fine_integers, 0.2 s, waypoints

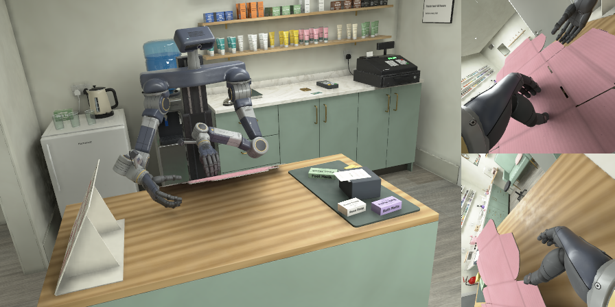R 642 -204 939, 7 97 -21, 87 -17 -47, 88, tips 15 -5 124, 21 99 126, 4 98 125, -12 99 122, -28 99 105. L 420 -52 878, 42 0 -91, -91 -1 -42, 51, tips 15 -14 125, 21 -80 125, 4 -80 125, -12 -80 122, -27 -82 109. Base. Camera 1957 -285 1555, -91 20 -35, 25 97 -8
64153,-20429,93863,-16349,-8909,-8162,8806,1503,-485,12407,2103,9854,12556,374,9788,12532,-1219,9867,12188,-2768,9872,10514,41986,-5153,87848,-19927,19681,-4373,5099,1485,-1365,12483,2108,-7958,12548,408,-7971,12529,-1248,-8015,12174,-2739,-8223,10905,0,0,0

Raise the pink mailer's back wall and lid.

64903,-18522,93851,-15875,-8303,-8180,8753,1512,-407,12439,2097,9784,12550,379,9807,12532,-1216,9863,12192,-2756,9849,10554,42043,-5152,87674,-19906,19670,-4368,5124,1511,-1317,12476,2105,-7931,12537,410,-8021,12532,-1245,-8018,12171,-2702,-8238,10880,0,16,-2
